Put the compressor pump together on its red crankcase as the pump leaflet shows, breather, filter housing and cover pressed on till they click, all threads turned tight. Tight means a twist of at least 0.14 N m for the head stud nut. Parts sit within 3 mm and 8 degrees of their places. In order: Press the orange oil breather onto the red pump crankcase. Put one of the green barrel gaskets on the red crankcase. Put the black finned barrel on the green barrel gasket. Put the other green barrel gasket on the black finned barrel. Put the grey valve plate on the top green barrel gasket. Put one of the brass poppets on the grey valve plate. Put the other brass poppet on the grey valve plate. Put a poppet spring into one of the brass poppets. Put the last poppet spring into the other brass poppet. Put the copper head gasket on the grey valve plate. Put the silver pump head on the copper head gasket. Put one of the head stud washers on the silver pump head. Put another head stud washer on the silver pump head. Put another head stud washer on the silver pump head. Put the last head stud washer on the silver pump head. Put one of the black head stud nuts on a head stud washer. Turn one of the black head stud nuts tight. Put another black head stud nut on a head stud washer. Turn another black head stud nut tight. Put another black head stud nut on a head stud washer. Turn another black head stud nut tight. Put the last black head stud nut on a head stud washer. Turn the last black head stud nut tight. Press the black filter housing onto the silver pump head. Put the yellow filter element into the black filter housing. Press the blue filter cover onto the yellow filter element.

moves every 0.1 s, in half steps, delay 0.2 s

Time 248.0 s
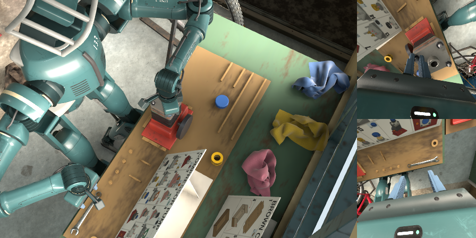C566 R428872348500600501449501414058e356828328 L491869420500600500498500600012e518825489

L502498499498618499500
L502498499500620500500
L501498498500620500500
L501498498498618499500e500502500
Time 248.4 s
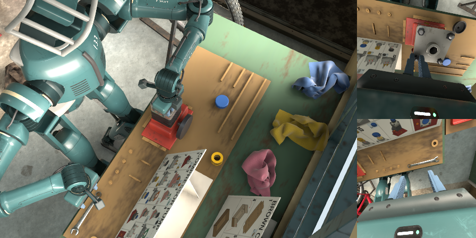C566 R428872348500600501449501414058e356827328 L492869420500600500574500567012e518827489

L501498498498612499500
L501498498500572500500
L501498498500530500500
hold
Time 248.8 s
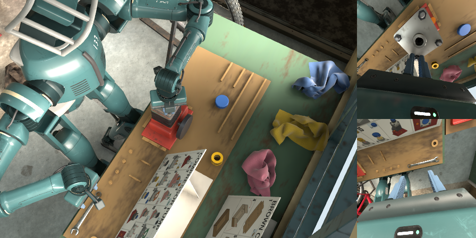C566 R428872348500600501449501414058e356827328 L492869420500600500600500504013e518827489

hold
hold
L500498500500530500500
L500498500500552500500
L500498500500542500500
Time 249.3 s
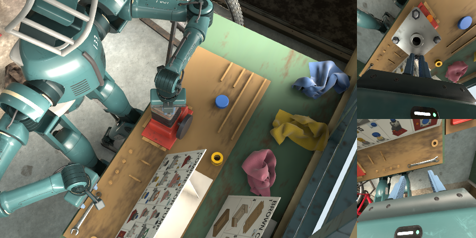C566 R428872348500600501449501414058e356827328 L492869420500600500600500500013e518828489

hold
L500498500500504500500
hold
L500498500500502500511
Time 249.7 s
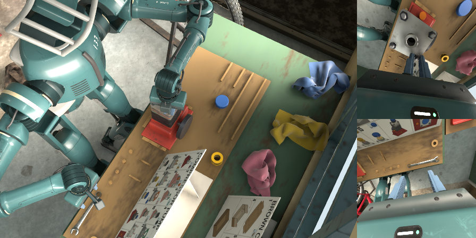C566 R428872348500600501449501414058e356827328 L492869420500600500597500477014e518828489

L501498502
L501498502500498500500
L501490502500484500500
L500476500500472500500
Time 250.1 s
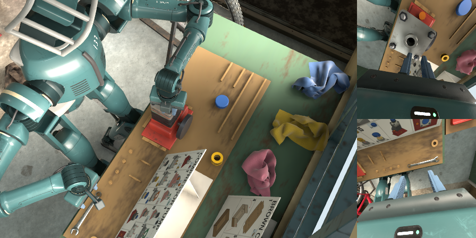C566 R428872348500600501449501414058e356827328 L492869420500600500597500476025e518828489

L501462502500478500500
L503456509500490500540e500470508
L513456531500494500540
L525462554500494500539
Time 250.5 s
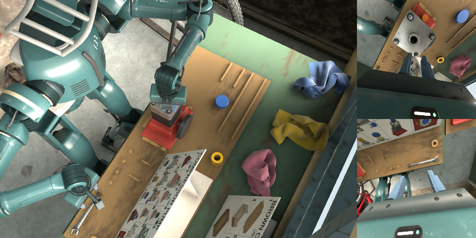C566 R428872348500600501449501414058e356827328 L492862421500600500599500490029e518824490

L534482581500490500500
L535504603500486500500
L531534612500484500500
L523556610502482501500
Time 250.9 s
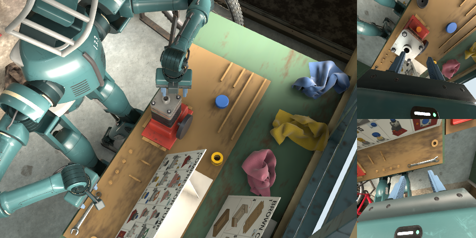C566 R428872348500600501449501414058e356828328 L498858437500600499600500497065e518823506

L513578600502480501500e470532618
L503590591502480501500
L493600577500482500500
L486608567500482500500
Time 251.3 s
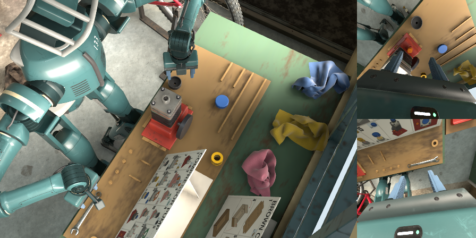C566 R428872348500600501449501414058e356828328 L501873458500600500599500511068e513830531

L481610555500484500500
L478606544500486500500
L480588530500492500500
L486564517500494500500
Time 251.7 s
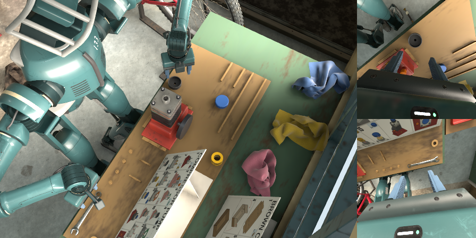C566 R428872348500600501449501414058e356828328 L498895469500600499597500522068e504838544

L494534506
hold
hold
hold
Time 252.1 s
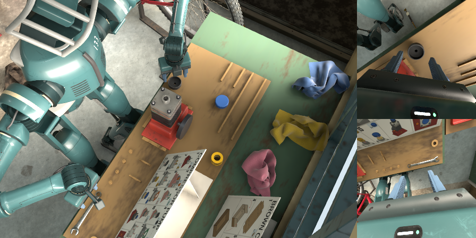C566 R428872348500600501449501414058e356828328 L496904472500600499597500525068e503841546

L499524498
L499550496501500502500
L499558498
L498546499
L498526499
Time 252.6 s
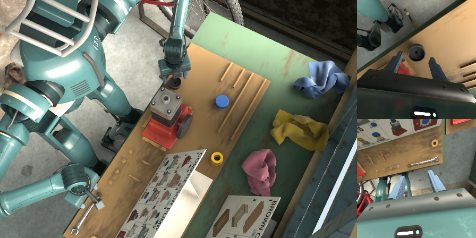C566 R428872348500600501449501414058e356828328 L496910471499600500597501525068e503844544

L500510500
hold
L500500500500500500460
L500500500500500500460
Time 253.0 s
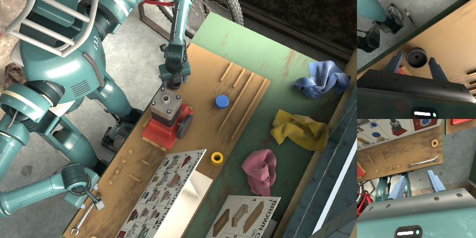C566 R428872348500600501449501414058e356828328 L496915471499600500597501525068e503845544

L500500500500500500460
L500500500500500500460
L500500500500500500490
L500500500500500500490
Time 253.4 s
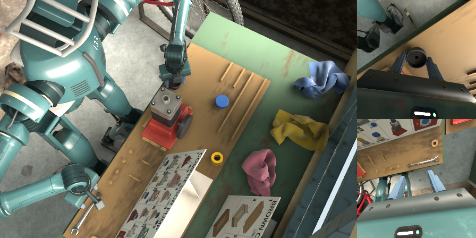C566 R428872348500600501449501414058e356828328 L496915471499600500597501525051e503845544

L500500500500500500490
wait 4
L500476500e501484502
L502456501
L506452500
L514460496
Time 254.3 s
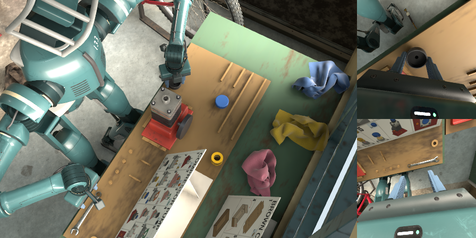C566 R428872348500600501449501414058e356827328 L496912471499600500597501525051e503842544

L533454487
L551440476
L555418463
L547400450
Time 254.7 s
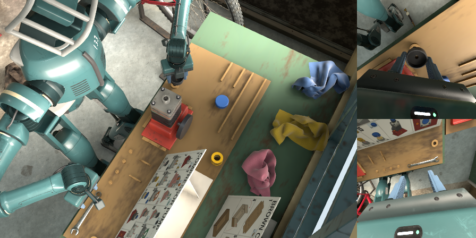C566 R428872348500600501449501414058e356827328 L501902469499600500597501525051e505839543

L525392439
L504390432e540464424
L480392429e538454417
L463396430
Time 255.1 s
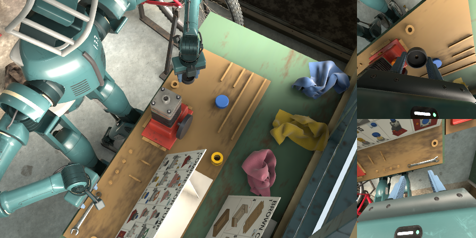C566 R428872348500600501449501414058e356827328 L508882459499600500597501525051e512833531

L445406429
L436420430e518448407
L437444441e508440425
L445470454e502454444
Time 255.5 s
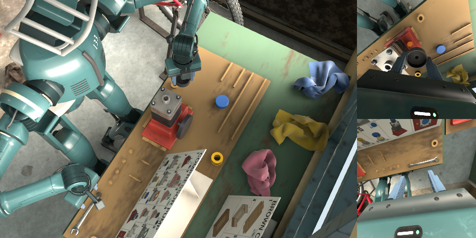C566 R428872348500600501449501414058e356827328 L500861444499600500597501525051e518823512

L461500471
L476518484
L490518493
hold
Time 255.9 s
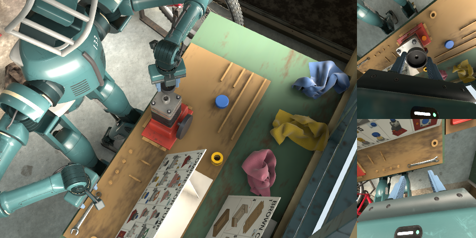C566 R428872348500600501449501414058e356827328 L489857436499600501597501525051e518818503

hold
hold
L500504485
L502510473
L501516475501500498500
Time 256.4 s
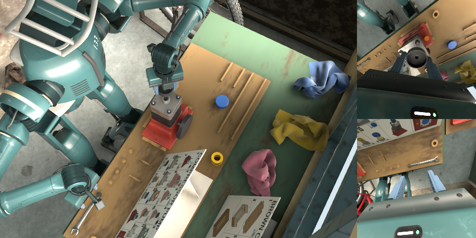C566 R428872348500600501449501414058e356827328 L489858435499600500597501525051e518818502

L502518488
L501518498
L500516500
L500510500
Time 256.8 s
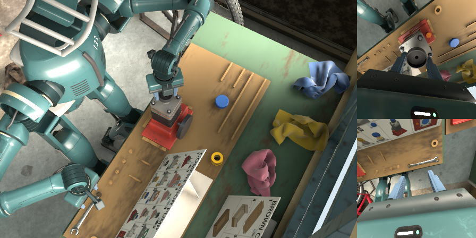C566 R428872348500600501449501414058e356827328 L489861431499600501597500525051e518820498

hold
hold
hold
L500508500
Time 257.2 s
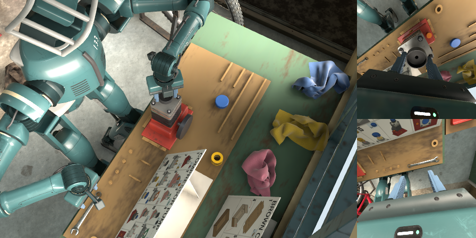C566 R428872348500600501449501414058e356827328 L489863431500600500597500525051e519821498

L500518500
L500522500
L500524500
hold
hold
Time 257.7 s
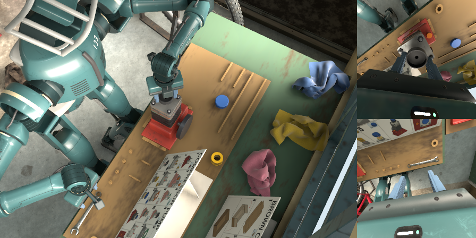C566 R428872348500600501449501414058e356827328 L489864431500600500597500525051e519822499

L499514502
L499506502
L500500500
L500496500
hold
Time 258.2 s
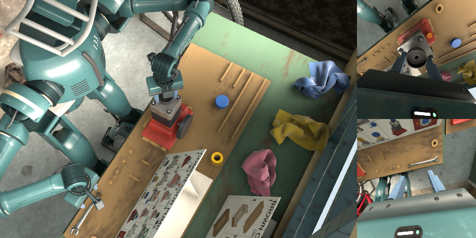C566 R428872348500600501449501414058e356828328 L489864431500600500597500525051e519822498

hold
L500496500500500500512
hold
L499496502
hold
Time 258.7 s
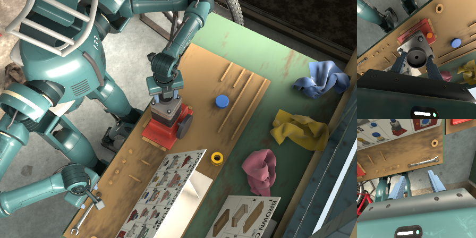C566 R428872348500600501449501414058e356827328 L489864431500600500597500525060e519822499

L500488500
L500468500
L507456496500498500495
L519462491502490501500
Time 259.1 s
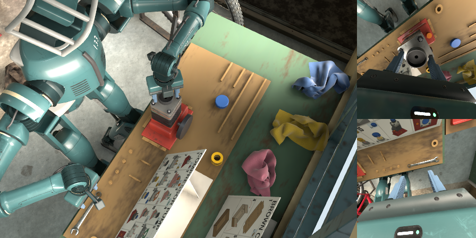C566 R428872348500600501449501414058e356827328 L489862431500600500597500525063e518820498

L544476478502474501500e497480491
L577490461500450500500e496484484
L596508446501430498500
L600528439501414498500
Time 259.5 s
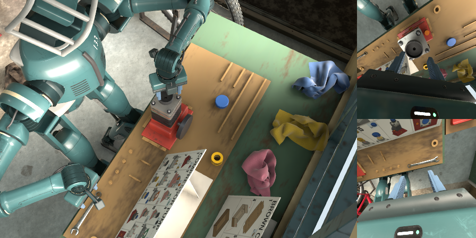C566 R428872348500600501449501414058e356828328 L495855428499600501593500537058e518816496

L590548438501408498500
L580560443499404498500
L569568446499404498500e495524455
L560576449499404498500e494528452
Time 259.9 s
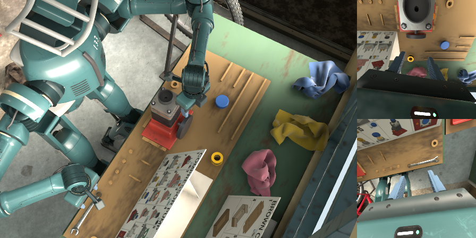C566 R428872348500600501449501414058e356828328 L515861415499600501555500584058e517819487

L551584449499406498500e491534447
L545594449499404498500e488542444
L540604452499408498500e483550445
L534614452501410498500e475560438
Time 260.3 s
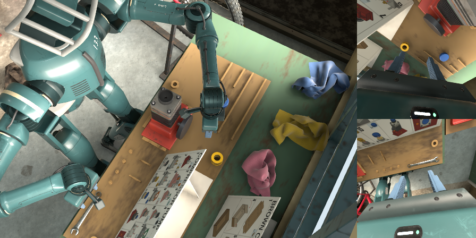C566 R428872348500600501449501414058e356828328 L527877405499600500490500599058e515826477

L525608460501426498500e473554446
L515592471499446498500
L507560483499470498500
hold
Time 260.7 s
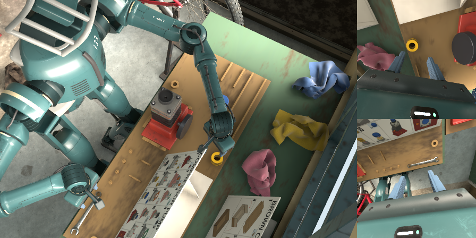C566 R428872348500600501449501414058e356828328 L533899396499600501437499578058e510837465

L499506498
L500502500
hold
L500514500
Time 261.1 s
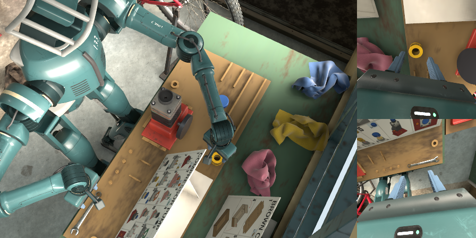C566 R428872348500600501449501414058e356828328 L534904394500600500430500572058e509839464

L501536498
L501552496499498502500
L501552498
L500536500
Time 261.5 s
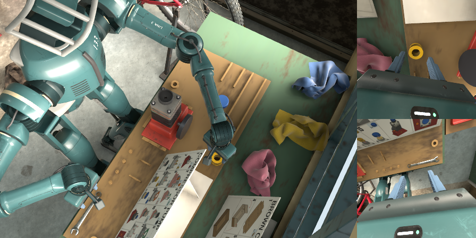C566 R428872348500600501449501414058e356828328 L534909394500600500430500572058e508842463

L500518500
hold
hold
L500500500500500500460
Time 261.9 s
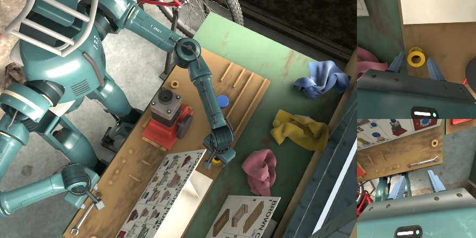C566 R428872348500600501449501414058e356828328 L534915394499600500430500571058e507845462

L500500500500500500460
L500500500500500500460
L500500500500500500460
L500500500500500500490
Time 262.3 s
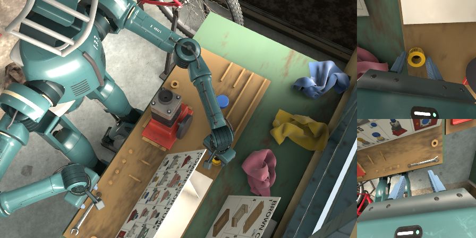C566 R428872348500600501449501414058e356828328 L534915394499600500430500571043e507845462

L500500500500500500490
L500500500500500500490
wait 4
L500474500500498500500
L500444500500496500500
L499410502500488500500e518450518
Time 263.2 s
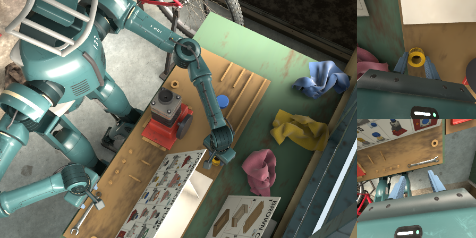C566 R428872348500600501449501414058e356828328 L534914394499600500429499571042e507844462

L493392504500482500500e519438519
L489378507500476500500
L480376511500472500500
L472374516500468500500
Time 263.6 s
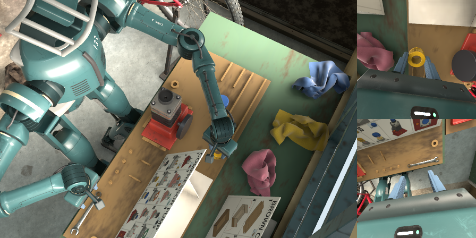C566 R428872348500600501449501414058e356828328 L533893395500600499422500562042e511833466

L462380522499466502500e511440531
L449388528501464502500e508438536
L438396538501464502500
L423410547502464501500
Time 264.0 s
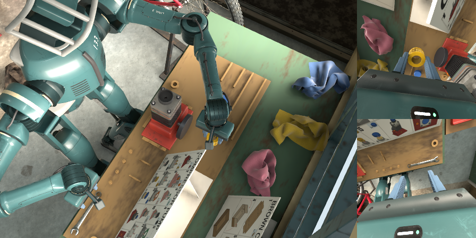C566 R428872348500600501449501414058e356827328 L525867399500600499409500542042e514820473

L412426555501464502500
L403448562501466502500
L402468568501470502500e506476554
L405488571501474502500
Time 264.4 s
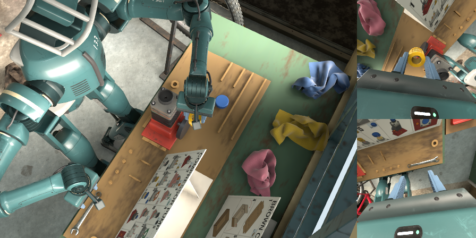C566 R428872348500600501449501414058e356827328 L508852410500600499402500518042e515813483

L416502568501480502500
L440516553501486502500
L465522533499492502500
L483520516
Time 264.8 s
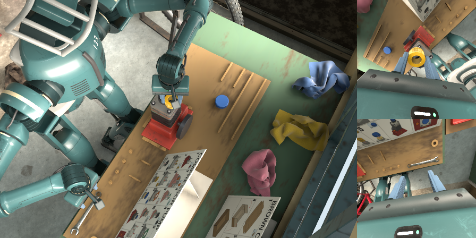C566 R428872348500600501449501414058e356827328 L491851424500600499400500503042e517811493

hold
hold
hold
L499506518
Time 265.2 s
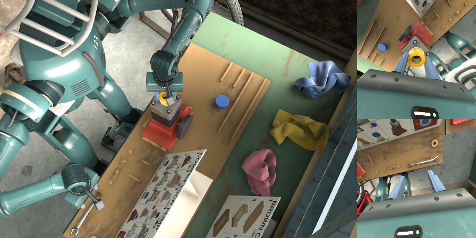C566 R428872348500600501449501414058e356827328 L489854426499600499400500501042e517812495

L498510535
L499516531
L500520515
L499528502
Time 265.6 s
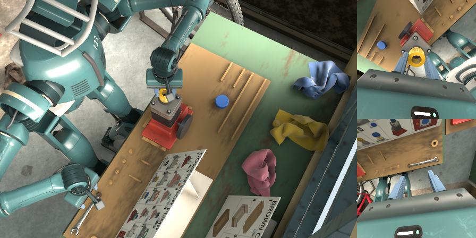C566 R428872348500600501449501414058e356827328 L489855431500600499400500501042e517813499

L500528500
L500518500
L500506500
hold
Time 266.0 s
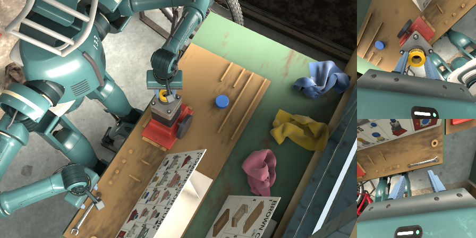C566 R428872348500600501449501414058e356827328 L489860431499600499400499501042e518816500

hold
L500500500501500498511
hold
hold
hold
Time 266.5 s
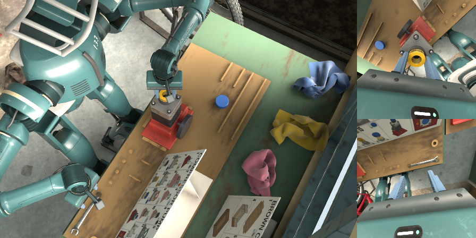C566 R428872348500600501449501414058e356827328 L489861431500600500400500501052e518816499

L500488500
L500468500e496478501
L506458502500500500515e496474507
L515464507
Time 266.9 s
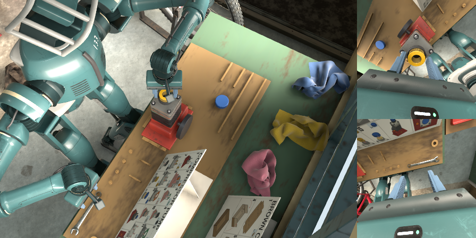C566 R428872348500600501449501414058e356828328 L489858431500600499400500501053e518814499

L538476518
L569486534500496500500
L595500544500494500500
L612520551500490500500
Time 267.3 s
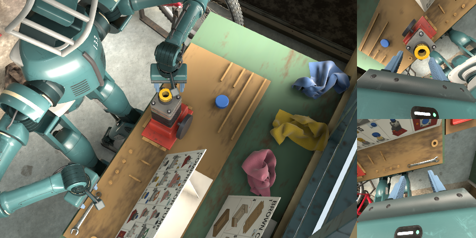C566 R428872348500600501449501414058e356828328 L496852435500600499400500500068e517813505

L616542550502488501500
L611562547502486501500
L601580539500486500500e494534540
L588596535501486498500
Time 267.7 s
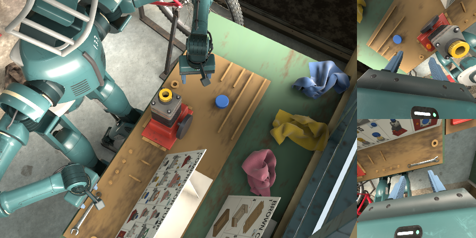C566 R428872348500600501449501414058e356828328 L520859445499600500400499492068e516820518

L575606529501486498500
L561618521501486498500
L548626515501488498500
L533628510501488498500e498546499
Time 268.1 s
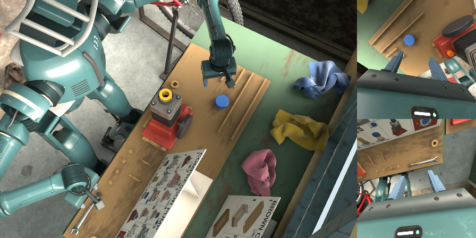C566 R428872348500600501449501414058e356828328 L536881451499600500402499482068e516828522

L519612506e500536492
L508588502498494499500
L502556499
L499526498
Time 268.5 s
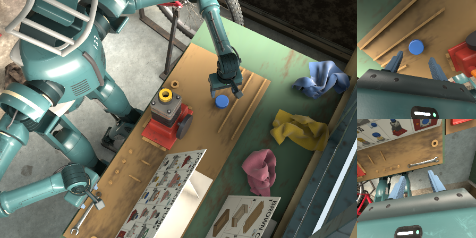C566 R428872348500600501449501414058e356828328 L541903452499600500403499476068e516836521

hold
hold
hold
L501524498
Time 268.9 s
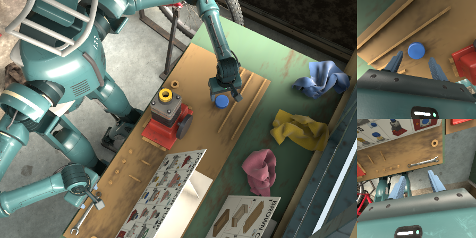C566 R428872348500600501449501414058e356828328 L541907452499600500403499476068e515838521

L501548498
L501556498
L501546498
L500526500
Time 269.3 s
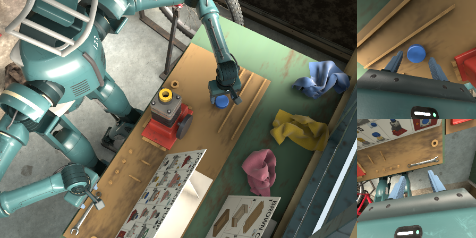C566 R428872348500600501449501414058e356828328 L541914452499600500403499475068e515841520

L498510499
hold
L499500502500498500460
L500500500500498500460
